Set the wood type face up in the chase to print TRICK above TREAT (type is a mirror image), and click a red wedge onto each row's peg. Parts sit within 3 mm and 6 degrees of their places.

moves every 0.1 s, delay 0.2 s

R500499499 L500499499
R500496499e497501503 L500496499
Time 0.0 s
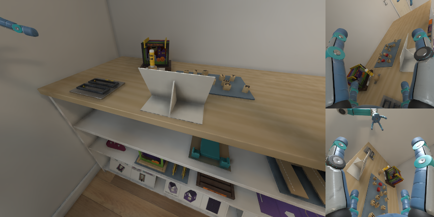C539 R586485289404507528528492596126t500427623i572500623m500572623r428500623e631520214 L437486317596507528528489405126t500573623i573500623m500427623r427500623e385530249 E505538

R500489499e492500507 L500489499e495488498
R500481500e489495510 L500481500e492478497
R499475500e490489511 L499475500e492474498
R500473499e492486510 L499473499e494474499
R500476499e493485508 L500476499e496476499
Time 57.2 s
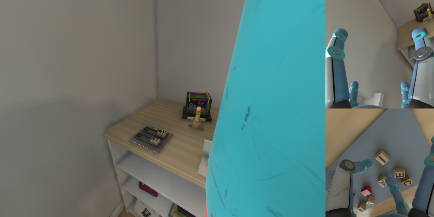C526 R629574360500600502467502406035t500475623i596500608m500524623r405500610e621510288 L393491207517507598598489484126t500573623i573500623m500427623r427500623e433531124 E441525

hold
hold
R499506500500499500500
R499513499
R499516499
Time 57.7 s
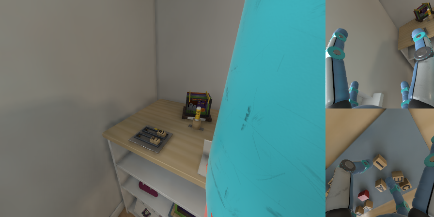C526 R630576360500600500467500406035t500475623i596500608m500524623r405500610e620511290 L393491207517507598598489484126t500573623i573500623m500427623r427500623e433531124 E441525

R499516500499500499500
R499513500e494509503
R500509500
R500505500
hold
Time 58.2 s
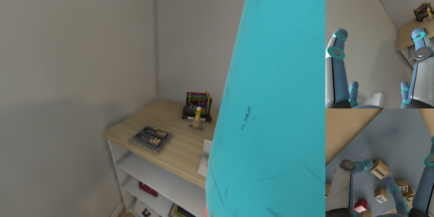C526 R630585360501600499467499406035t500475623i596500608m500524623r405500610e618514291 L393491207517507598598489484126t500573623i573500623m500427623r427500623e433531124 E441525

hold
hold
Rt500506500m500496501r498500498
hold
Rt500506500m500495500
Rt500506500m500494500r498500498
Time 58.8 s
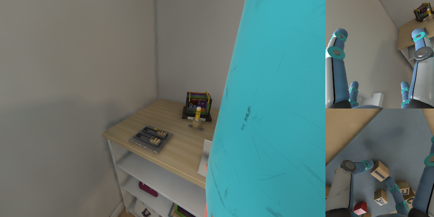C526 R630586360501600499467500406031t500478623i596500608m500523623r406500610e617515291 L393491207517507598598489484126t500573623i573500623m500427623r427500623e433531124 E441525

Rt500505500m500494500
Rt500502499m500497499
Rt500503498i497500502m500494497r499500499
Ri495500504r501500500
R500493500i495500504m500495497r501500501
R499481500501500500500m500496498
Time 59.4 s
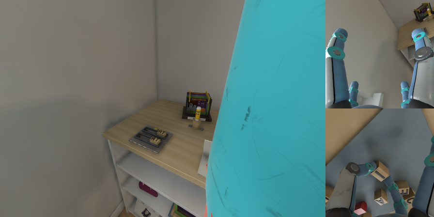C526 R630585360501600499467500406023t500482624i596500609m500519624r406500611e617515291 L393491207517507598598489484126t500573623i573500623m500427623r427500623e433531124 E441525

R493470502506501500500i497500503r499500499
R484464505514501500500
R476463508524502501500i497500502e499505460
R470465510532502504500i500500499r502500501e485524453
R466467511535501508500e472536454
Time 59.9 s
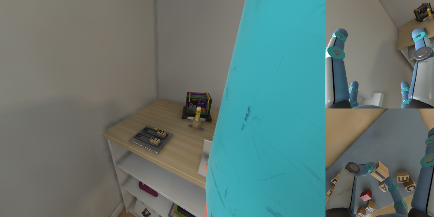C526 R626575361501600510466509406022t500483623i591500613m500519623r408500612e620512285 L393491207517507598598489484126t500573623i573500623m500427623r427500623e433531124 E441525

R464468512535500512500i499500500r504500503e468535461
R463469513531499515500e470528471
R462470514526498517500i499500501
R459471514519497518500
R456474514510496518500
